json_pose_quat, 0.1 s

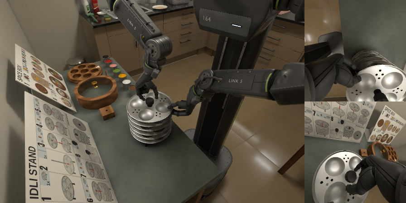R 414 -83 201, -17 29 -94, 50 -80 -34, 27, tips 12 12 104, 13 67 106, 5 36 62, -9 34 56, -18 33 50. L 368 -11 157, 43 -82 -37, 23 -30 93, 0, tips 13 -30 104, 20 -43 104, 5 -43 104, -8 -32 49, -18 -35 43. Base. Camera 746 297 632, -50 -55 -67, -72 69 -2
{"right": {"position": [0.414, -0.083, 0.201], "rotation": [0.165, -0.948, -0.270, 0.041], "gripper": 0.027, "thumb": [0.012, 0.012, 0.104], "index": [0.013, 0.067, 0.106], "middle": [0.005, 0.036, 0.062], "ring": [-0.009, 0.034, 0.056], "little": [-0.018, 0.033, 0.050]}, "left": {"position": [0.368, -0.011, 0.157], "rotation": [0.548, 0.797, 0.225, 0.116], "gripper": 0.000, "thumb": [0.013, -0.030, 0.104], "index": [0.020, -0.043, 0.104], "middle": [0.005, -0.043, 0.104], "ring": [-0.008, -0.032, 0.049], "little": [-0.018, -0.035, 0.043]}, "base": [0.000, 0.000, 0.000]}

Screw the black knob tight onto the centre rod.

{"right": {"position": [0.410, -0.094, 0.230], "rotation": [0.167, -0.941, -0.293, 0.032], "index": [0.013, 0.067, 0.105], "middle": [0.005, 0.037, 0.062], "little": [-0.018, 0.032, 0.051]}, "left": {"position": [0.368, -0.008, 0.159], "rotation": [0.549, 0.797, 0.225, 0.117], "gripper": 0.003, "thumb": [0.013, -0.029, 0.104], "index": [0.020, -0.045, 0.104], "middle": [0.005, -0.047, 0.104], "ring": [-0.008, -0.033, 0.049]}}
